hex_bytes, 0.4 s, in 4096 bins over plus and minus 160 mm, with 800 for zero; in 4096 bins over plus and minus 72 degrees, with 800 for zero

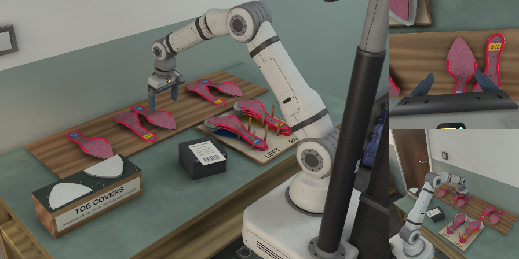R -110 743 1426, -7 99 14, -69 5 -72, 98. Base. Camera 833, 0 51 86, 100 -1 0

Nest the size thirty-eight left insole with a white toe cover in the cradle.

7598D18A87FD8137E41BC800800800
